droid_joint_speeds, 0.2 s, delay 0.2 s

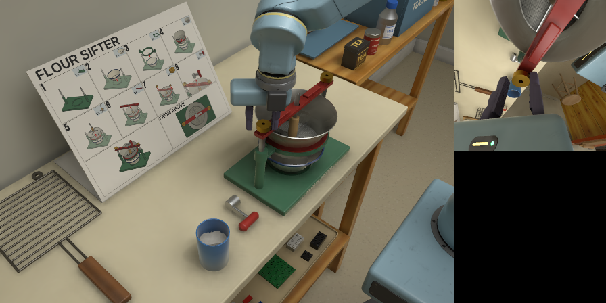R joints 10 21 46 111 -35 65 -105, 444 189 1014, 0 0 -100, -74 -67 0, 36. Torso joints 479. Camera 101 701 1509, 49 -55 -68, -75 -66 0

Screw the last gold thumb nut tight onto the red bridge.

[0.15, 0.14, 0.25, -0.07, -0.23, 0.11, -1.24, 0.50, 0.000]
